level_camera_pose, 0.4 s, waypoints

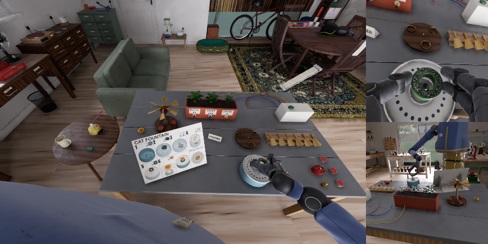R 451 775 378, 23 70 68, 97 -17 -15, 50, tips 0 -37 177, 15 33 178, -15 38 178. Base. Camera 1714, 0 75 66, 100 1 0
R613694345523570568597483485050t500500500i500500500m500500500 B500500500

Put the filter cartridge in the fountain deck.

R613696345523569568597483485035t500504499m500495499
